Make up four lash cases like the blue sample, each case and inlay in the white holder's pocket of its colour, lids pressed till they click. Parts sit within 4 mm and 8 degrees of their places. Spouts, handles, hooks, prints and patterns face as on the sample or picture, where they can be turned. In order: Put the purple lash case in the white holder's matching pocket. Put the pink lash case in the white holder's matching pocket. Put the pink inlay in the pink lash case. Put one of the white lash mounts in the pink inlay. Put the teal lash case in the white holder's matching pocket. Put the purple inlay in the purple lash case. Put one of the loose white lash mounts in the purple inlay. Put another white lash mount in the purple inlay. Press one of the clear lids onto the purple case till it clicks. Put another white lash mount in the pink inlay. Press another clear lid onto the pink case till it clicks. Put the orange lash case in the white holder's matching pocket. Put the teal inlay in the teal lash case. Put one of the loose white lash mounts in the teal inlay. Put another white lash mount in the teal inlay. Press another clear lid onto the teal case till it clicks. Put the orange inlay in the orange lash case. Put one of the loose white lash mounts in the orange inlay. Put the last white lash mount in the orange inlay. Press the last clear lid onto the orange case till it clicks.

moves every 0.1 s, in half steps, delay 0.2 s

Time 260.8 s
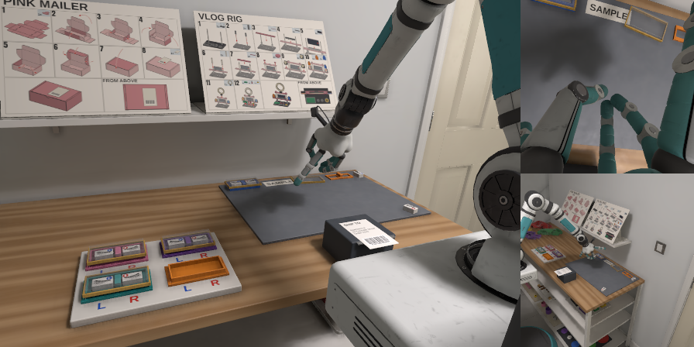C520 R550576487481583552589537473009t500488647i613463629m508510647r492510647l387463629e577457379

R578498569502538530500
R586500576503540534500
R591500579502542538500
R593510580503542540500
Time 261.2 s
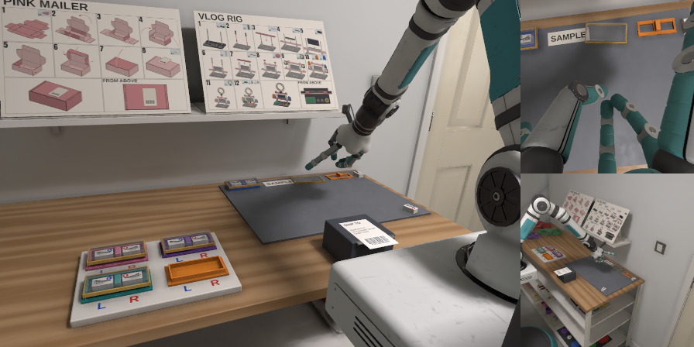C520 R566577502479578559568555451009t500488647i613463629m508510647r492510647l387463629e583462387

R587526579502538538500
R563562562502528528500
R532590546501516516500
R497586560502508508500
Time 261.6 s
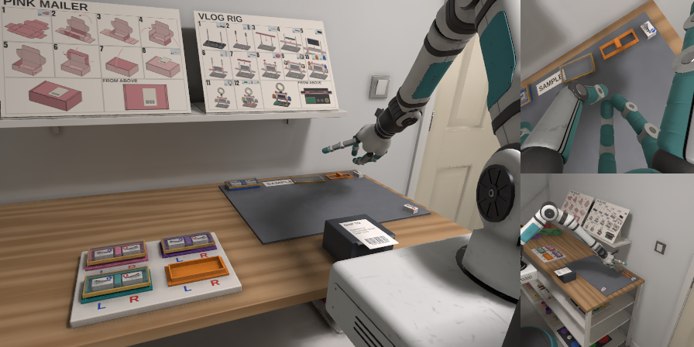C520 R586580519477571566533570436009t500488647i613463629m508510647r492510647l387463629e592471399

R470562586
R456534600
R454514600
R461500584
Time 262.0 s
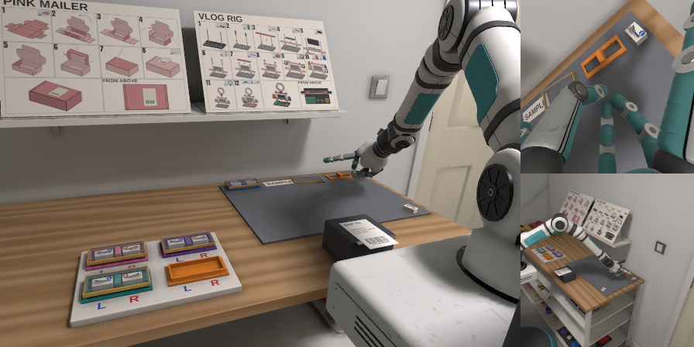C520 R587597534476569568522572435009t500488647i613463629m508510647r492510647l387463629e594488413

R469496564
R481494537
hold
hold
